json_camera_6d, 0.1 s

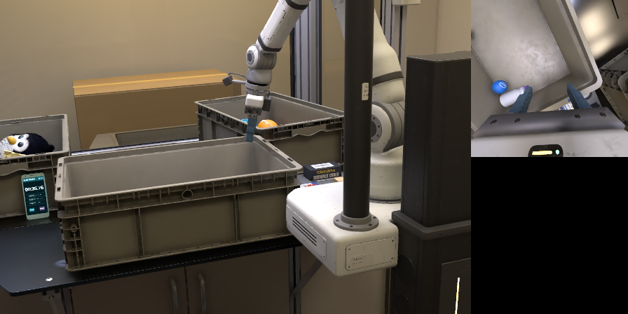R 44 -69 1623, -12 93 35, 12 -33 94, 70. Base. Camera 626, -5 -96 -28
{"arm": {"position": [0.044, -0.069, 1.623], "rotation": [-0.986, -0.155, 0.066, 0.115, -0.334, 0.935], "gripper": 0.070}, "base": [0.000, 0.000, 0.000]}

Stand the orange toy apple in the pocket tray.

{"arm": {"position": [-0.011, -0.060, 1.604], "rotation": [-0.956, -0.221, 0.195, 0.261, -0.332, 0.906], "gripper": 0.070}, "base": [0.000, 0.000, 0.000]}
